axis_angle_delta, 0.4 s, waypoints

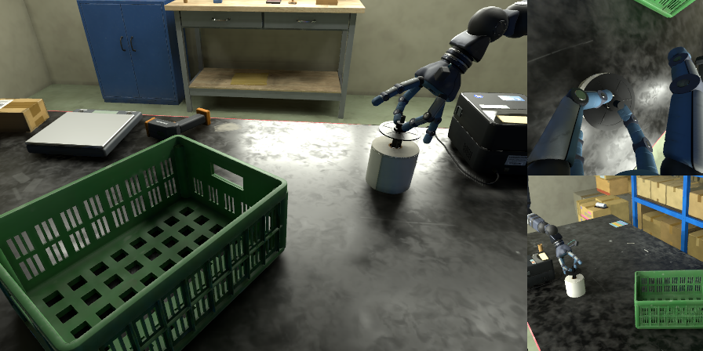R 128 -333 166, 21 -55 -81, -93 -36 0, 17, tips 0 -17 146, 97 0 142, 0 16 146, -96 0 142. Base. Camera 918 -548 523, -82 -12 -56, -14 99 -1

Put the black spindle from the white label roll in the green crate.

position: 0.0 0.0 6.1; gripper: 0.2; thumb: 0.0 1.2 -0.6; index: -0.5 0.0 0.3; middle: 0.0 -1.8 -1.0; ring: 0.5 0.0 0.2
base: 0.0 0.0 0.0
